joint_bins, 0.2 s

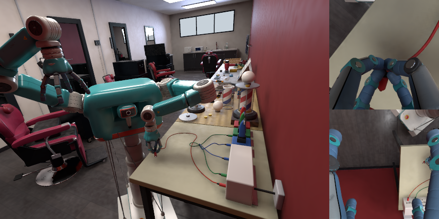R joints 124 63 -70 92 129 -115 -24, 365 -205 439, 0 0 -100, 0 100 0, 126, tips 0 -73 123, 72 0 123, 0 72 123, -72 0 123. L joints 93 40 -89 131 84 -75 66, 291 94 56, 3 1 -100, -73 69 -2, 1, tips 0 7 121, 8 0 122, 0 -8 122, -15 0 122. Torso joints 401. Base. Camera 1017 -28 574, -90 25 -37, 30 95 -9

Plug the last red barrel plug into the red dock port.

128 128 128 128 128 128 128 255 128 128 128 128 128 128 128 128 128 128 128 128 128 129 128 129 128 128 130 0 128 128 128 128 128 128 128 128 128 128 128 128 128 128 128 128
